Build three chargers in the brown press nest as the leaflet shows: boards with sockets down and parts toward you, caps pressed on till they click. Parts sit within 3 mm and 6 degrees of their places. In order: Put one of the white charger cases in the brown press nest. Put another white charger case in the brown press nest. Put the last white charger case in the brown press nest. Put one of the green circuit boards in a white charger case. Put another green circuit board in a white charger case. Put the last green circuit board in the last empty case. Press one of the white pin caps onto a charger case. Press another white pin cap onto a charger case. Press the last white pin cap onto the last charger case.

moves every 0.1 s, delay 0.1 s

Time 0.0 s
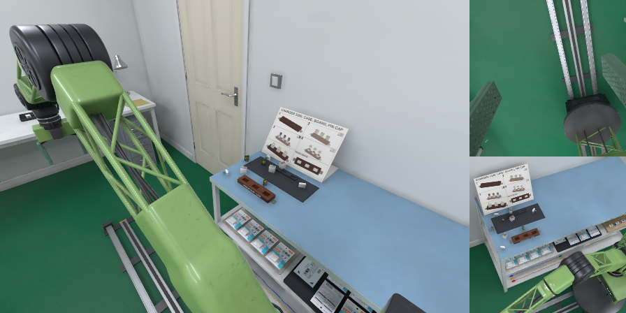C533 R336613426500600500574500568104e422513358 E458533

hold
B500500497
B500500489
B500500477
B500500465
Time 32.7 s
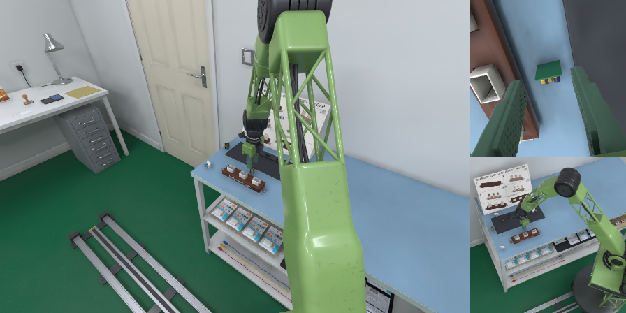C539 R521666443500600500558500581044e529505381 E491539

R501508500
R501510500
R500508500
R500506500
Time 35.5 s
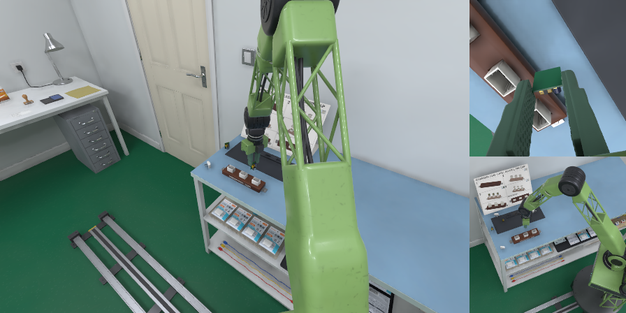C539 R522660437500600500588500548028e531500375 E491539

R504493477500540500500
R504496477500540500500
R504500478499540501500
R504502480499539501500
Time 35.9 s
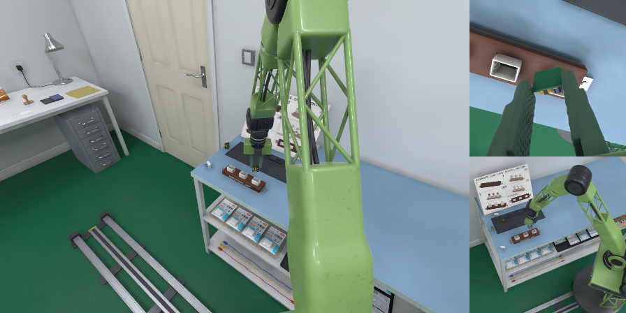C539 R524657427500600501599500488028e532494368 E491539

R503504487500531500500
R501506493500521500500
R500506497500511500500
R500504500
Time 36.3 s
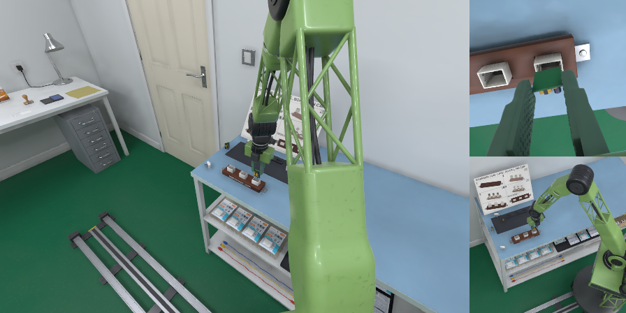C539 R525659421500600500583500444028e532493367 E491539

R500502500
hold
hold
hold
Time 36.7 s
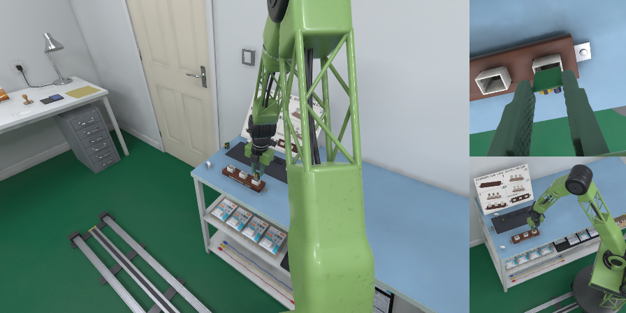C539 R525660421500600501581501442028e532494368 E491539

hold
R500500500500501500500
R500502501
R500504501
R500505500
R500505500
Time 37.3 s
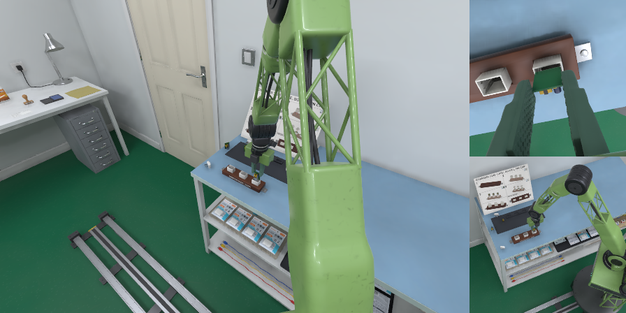C539 R525661421500600500581500441028e532494368 E491539

R500506500
R500506500
R500505500
R500505500
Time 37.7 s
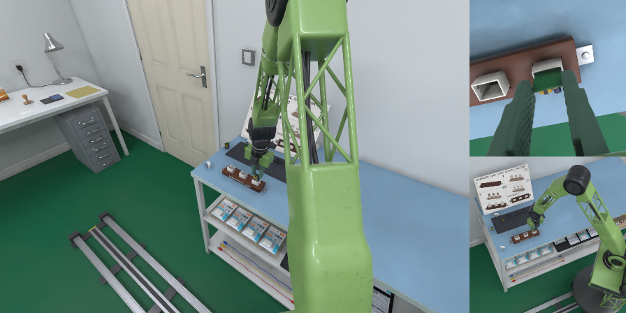C539 R525663421500600500581500441028e532496370 E491539

R500506500
R500506500
R500505500
R500505500
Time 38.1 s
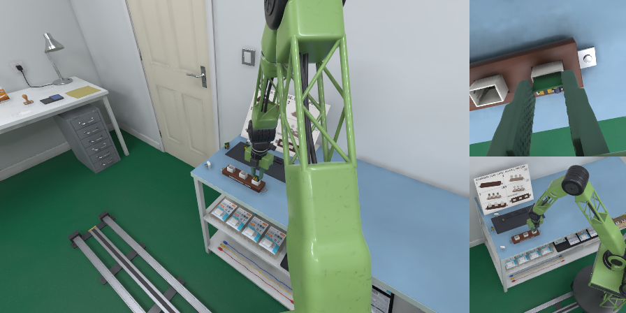C539 R525666421500600500581500441028e532498372 E491539

R500506500
R500506500
R500504500
hold
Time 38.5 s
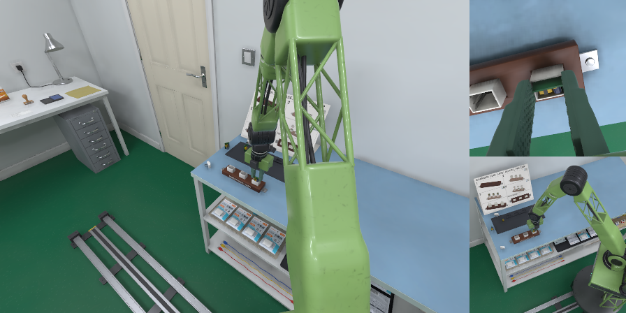C539 R525668421500600501581501441028e531499374 E491539

hold
hold
R500500500500500500510
R500500500500500500505
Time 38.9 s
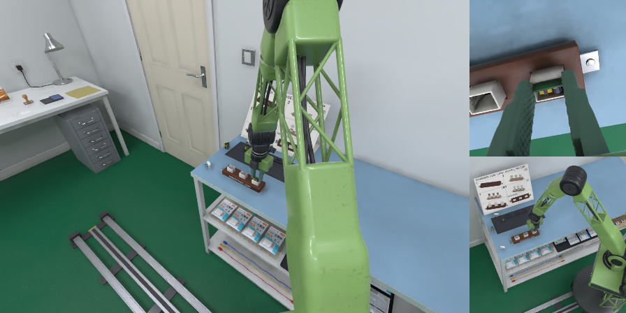C539 R525669421500600501581501441028e531499375 E491539

hold
hold
hold
hold
R500493500500500500512
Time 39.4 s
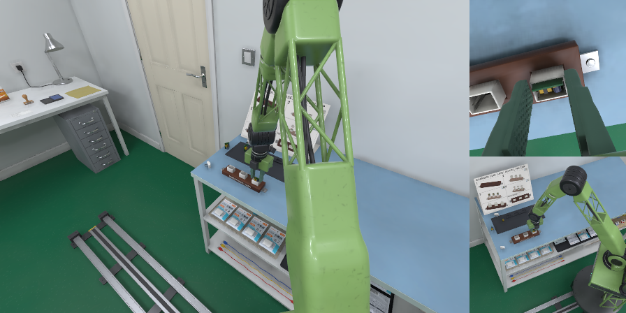C539 R525669421500600501581501441033e531499375 E491539

R500485502500498500500
R498484512500489500500
R496488526500480500500
R494491543500473500500
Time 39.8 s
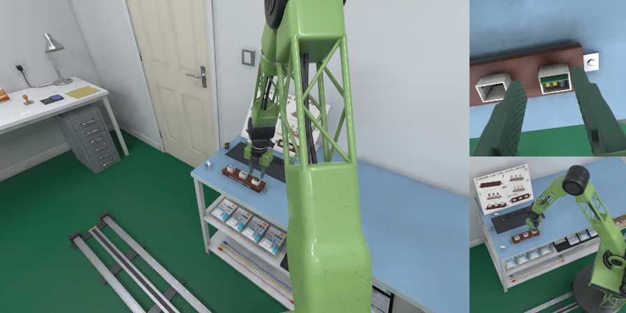C539 R525663427500600500589500455045e532497372 E491539

R493493554500470500500
R492497560500470499500
R491498560500471499500
R491499560500471500500
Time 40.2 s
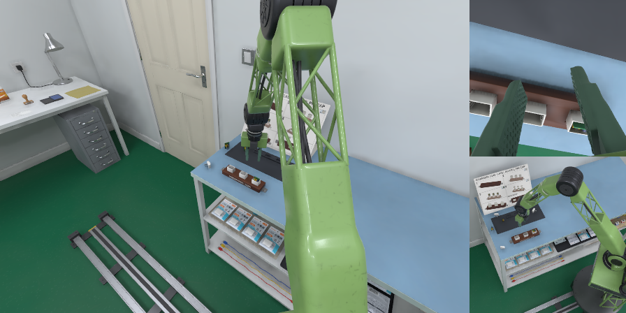C539 R521660448500600500600500494045e530503379 E491539

R491502560501471500500
R491504560501470500500
R491505557501469500500
R494508544501473500500
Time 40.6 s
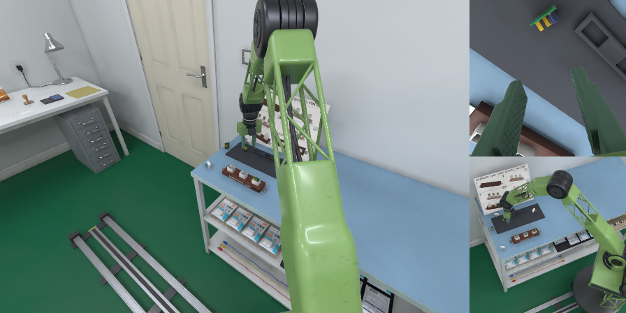C539 R517662478500600500590500544045e528519394 E491539

R496509527501480500500
R498507512501489500500
R499504503
R500501500
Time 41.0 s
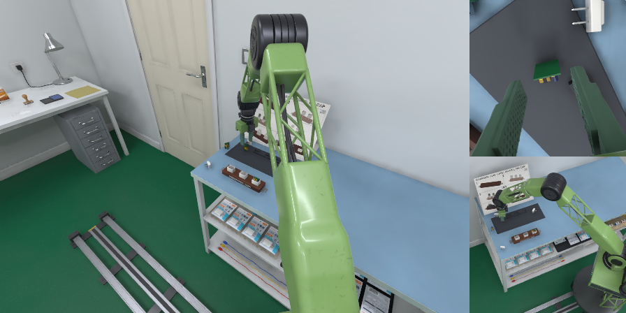C539 R516664485500600500580500561045e527524399 E491539

hold
hold
hold
R499504499
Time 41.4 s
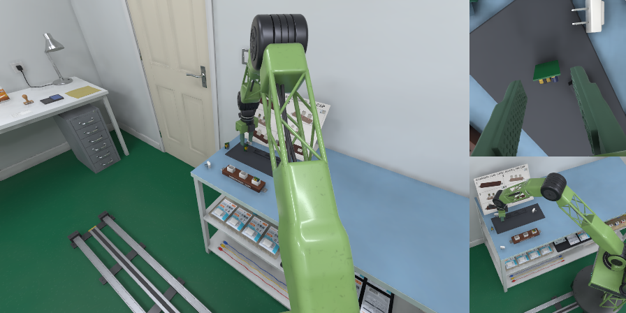C539 R516665485500600501580499560045e527524399 E491539

R499508499499501500500
R500510499
R500509500
R500506500
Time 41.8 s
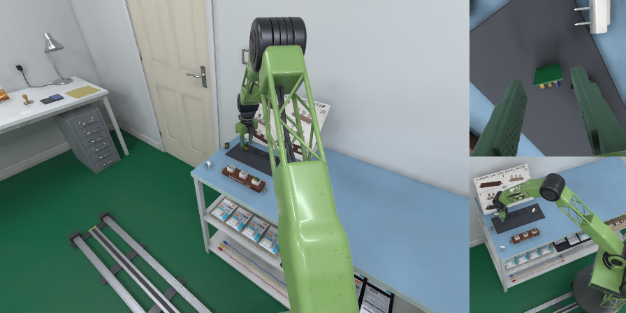C539 R516668485500600500580500560045e527526400 E491539

R500504500
R500502500
R500501500
R500501500500500500477
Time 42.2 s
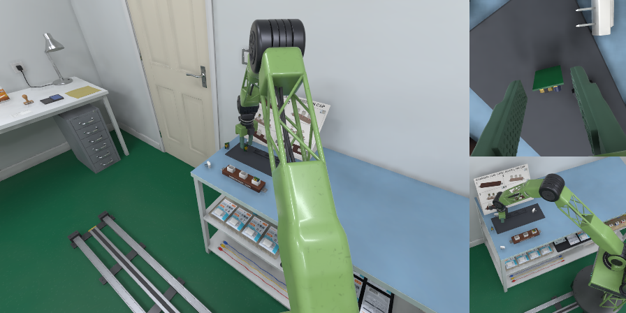C539 R515669485500600500580500560045e527527401 E491539

hold
hold
hold
hold
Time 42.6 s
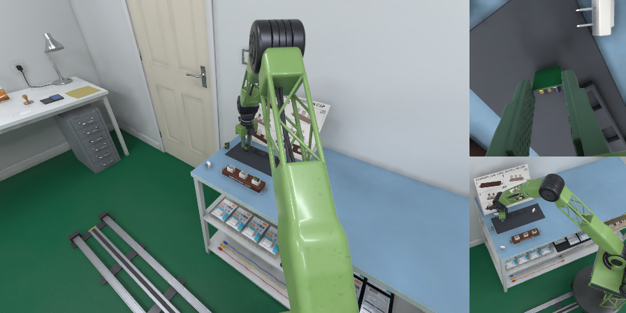C539 R516670485500600500580500560028e527527401 E491539

hold
R500500500500500500493
R500500500500500500504
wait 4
R500492500
R499485498500502500500
R496480490500511500500
R492480481500522500500
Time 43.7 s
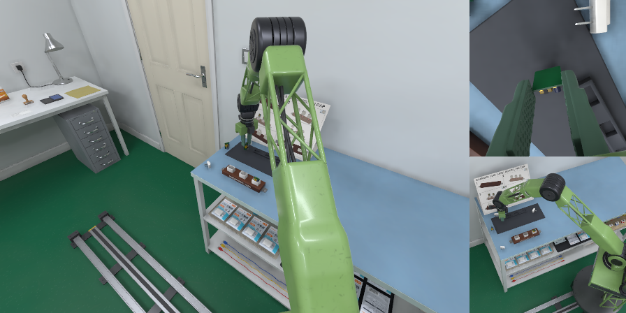C539 R515666484500600500581500559028e527525400 E491539

R486481468500530500500
R482484458499534500500
R479489452499536500500
R478493450499536501500
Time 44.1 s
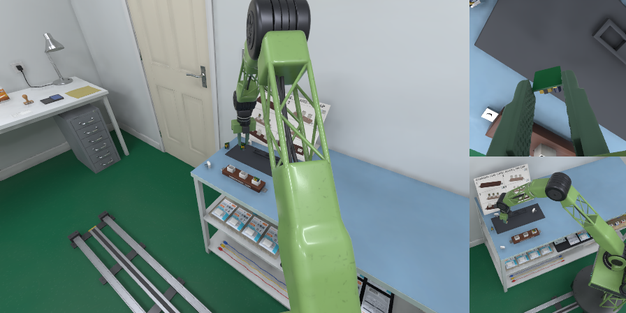C539 R509658469500600500599500513028e522511386 E491539

R479497450499536501500
R479500452499537500500
R482502460499533500500
R488505473499526500500
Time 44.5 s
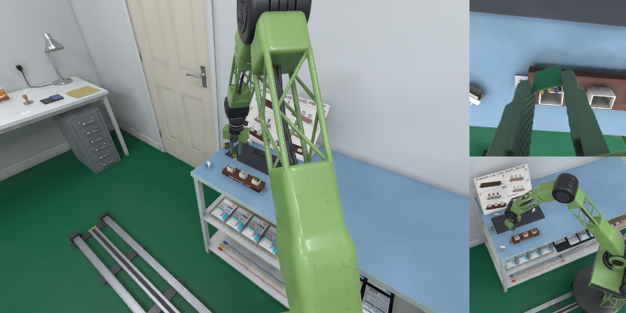C539 R500657447499600500591500459028e517503376 E491539

R495507486499518501500
R498506495
R499504499500502500500
hold
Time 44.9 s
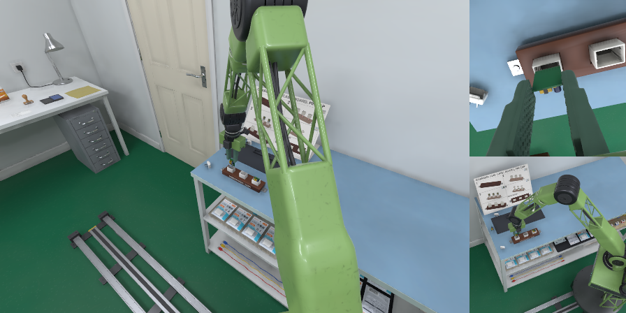C539 R497659442499600499581501441028e516503376 E491539

R500500500
hold
hold
R500501500
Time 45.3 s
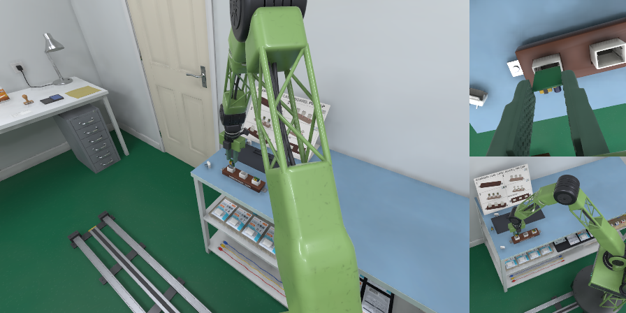C539 R497660442499600499580500440028e516503376 E491539

R500502500500499500500
R500504501
R500505501
R500505500
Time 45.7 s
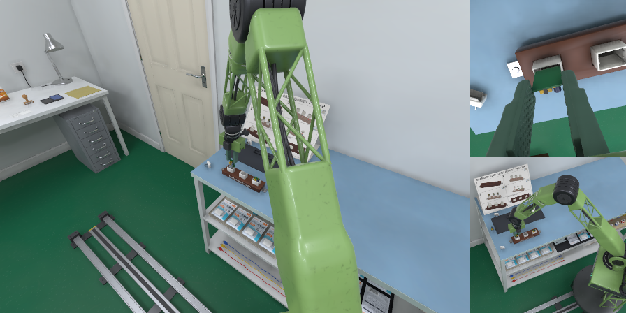C539 R497661442499600499581500441028e515504377 E491539

R500505499
R500506500
R500506500
R500506500
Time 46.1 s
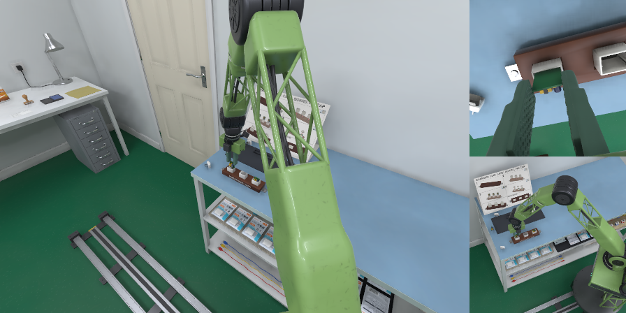C539 R497663442499600499581500441028e515505378 E491539

R500506500
R500506500
R500505500
R500505500
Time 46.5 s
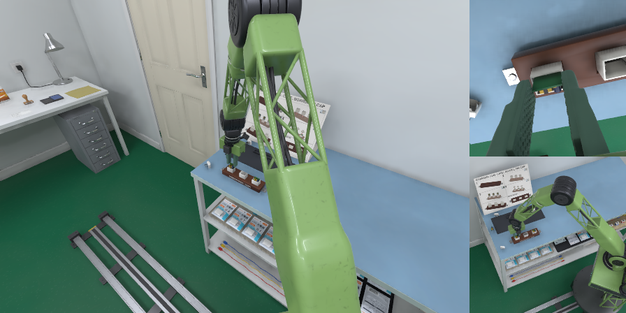C539 R497666442499600499581500441028e515507380 E491539

R500505500
R500505500
R500505500
R500504500
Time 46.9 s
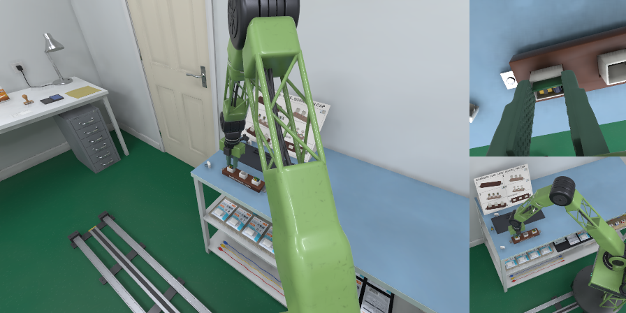C539 R497668442499600499581500441028e514508381 E491539

hold
hold
R500501500500500500510
R500501500500500500505
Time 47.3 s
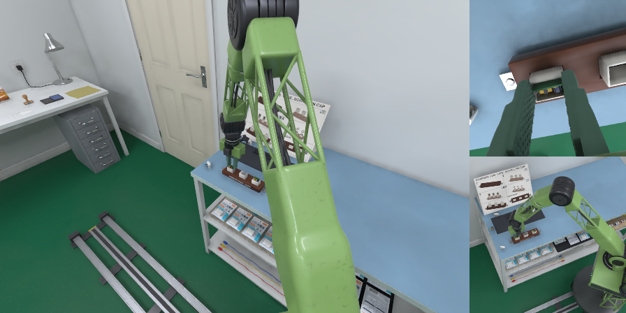C539 R497669442499600499581500441028e514508381 E491539

hold
hold
hold
hold
R500492501500500500512
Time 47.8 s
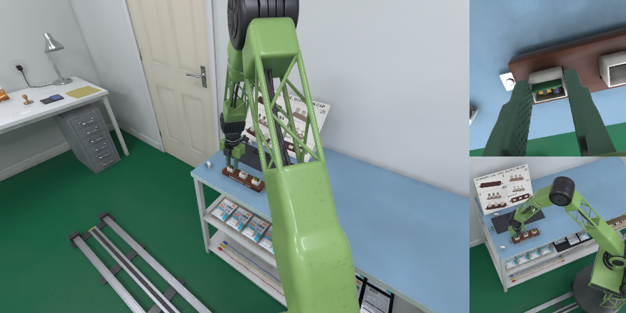C539 R497669442499600499581500441032e514508382 E491539

R499485503500498500500
R498484512500489500500
R496488525500479500500
R494492542500473500500
